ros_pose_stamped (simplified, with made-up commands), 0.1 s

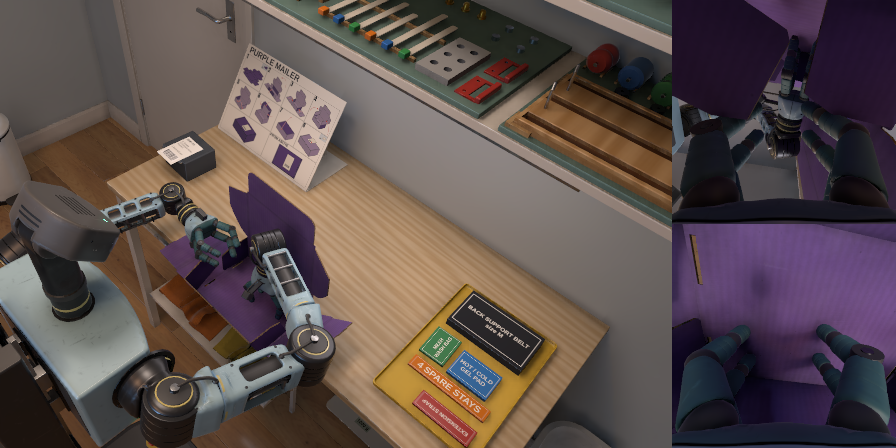R 474 -23 798, 0 0 -100, -16 99 0, 69, tips 19 -43 132, 19 42 132, -19 41 133, -19 -42 132. L 452 115 889, -3 -99 -10, 99 -1 -17, 40, tips 18 25 131, 19 -31 131, -19 -31 132, -19 29 131. Base. Camera -108 -674 2031, 54 43 -73, 69 -72 8
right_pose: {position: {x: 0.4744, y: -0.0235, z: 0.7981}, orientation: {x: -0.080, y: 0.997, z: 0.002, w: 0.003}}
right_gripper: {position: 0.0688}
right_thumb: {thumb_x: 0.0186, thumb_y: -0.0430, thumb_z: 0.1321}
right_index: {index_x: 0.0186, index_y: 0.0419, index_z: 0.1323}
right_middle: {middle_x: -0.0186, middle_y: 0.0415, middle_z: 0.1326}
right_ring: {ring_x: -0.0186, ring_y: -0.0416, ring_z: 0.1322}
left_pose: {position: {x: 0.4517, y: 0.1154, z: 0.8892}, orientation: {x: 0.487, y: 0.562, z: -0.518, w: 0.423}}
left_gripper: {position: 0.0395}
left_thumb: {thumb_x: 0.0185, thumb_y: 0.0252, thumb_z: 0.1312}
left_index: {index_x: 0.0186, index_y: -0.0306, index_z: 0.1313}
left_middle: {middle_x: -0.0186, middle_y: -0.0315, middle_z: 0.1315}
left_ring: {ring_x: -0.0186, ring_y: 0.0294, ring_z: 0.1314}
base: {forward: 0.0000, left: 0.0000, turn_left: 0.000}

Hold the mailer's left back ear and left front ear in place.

right_pose: {position: {x: 0.4740, y: -0.0292, z: 0.8260}, orientation: {x: -0.079, y: 0.997, z: -0.001, w: -0.001}}
right_gripper: {position: 0.0760}
right_thumb: {thumb_x: 0.0186, thumb_y: -0.0480, thumb_z: 0.1321}
right_index: {index_x: 0.0186, index_y: 0.0459, index_z: 0.1323}
right_middle: {middle_x: -0.0186, middle_y: 0.0455, middle_z: 0.1326}
right_ring: {ring_x: -0.0186, ring_y: -0.0456, ring_z: 0.1322}
left_pose: {position: {x: 0.4557, y: 0.1140, z: 0.8870}, orientation: {x: 0.486, y: 0.562, z: -0.519, w: 0.423}}
left_gripper: {position: 0.0230}
left_thumb: {thumb_x: 0.0185, thumb_y: 0.0202, thumb_z: 0.1312}
left_index: {index_x: 0.0186, index_y: -0.0186, index_z: 0.1313}
left_middle: {middle_x: -0.0186, middle_y: -0.0184, middle_z: 0.1315}
left_ring: {ring_x: -0.0186, ring_y: 0.0174, ring_z: 0.1314}
base: {forward: 0.0001, left: 0.0000, turn_left: 0.000}
